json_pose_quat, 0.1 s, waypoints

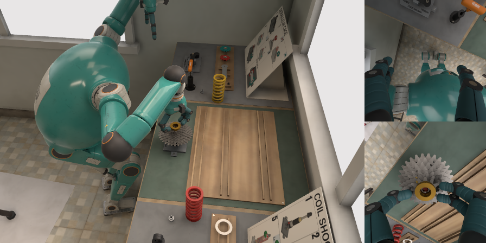R 319 -362 92, -1 -1 -100, 88 47 -1, 47, tips 0 -33 130, 12 33 133, -12 28 130. L 313 119 251, 0 0 -100, 0 -100 0, 126, tips 0 75 145, 12 -74 147, -12 -74 147. Base. Camera 158 -1207 958, 16 70 -70, 98 -22 0
{"right": {"position": [0.319, -0.362, 0.092], "rotation": [0.002, -0.513, -0.858, 0.005], "gripper": 0.047, "thumb": [0.000, -0.033, 0.130], "index": [0.012, 0.033, 0.133], "middle": [-0.012, 0.028, 0.130]}, "left": {"position": [0.313, 0.119, 0.251], "rotation": [0.001, 1.000, 0.001, 0.001], "gripper": 0.126, "thumb": [0.000, 0.075, 0.145], "index": [0.012, -0.074, 0.147], "middle": [-0.012, -0.074, 0.147]}, "base": [0.000, 0.000, 0.000]}

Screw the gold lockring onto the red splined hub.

{"right": {"position": [0.320, -0.361, 0.092], "rotation": [0.001, -0.511, -0.859, 0.005], "thumb": [0.000, -0.033, 0.129], "index": [0.012, 0.033, 0.132], "middle": [-0.012, 0.032, 0.130]}, "left": {"position": [0.314, 0.118, 0.251], "rotation": [0.000, 1.000, 0.001, 0.000]}, "base": [0.000, -0.001, 0.000]}
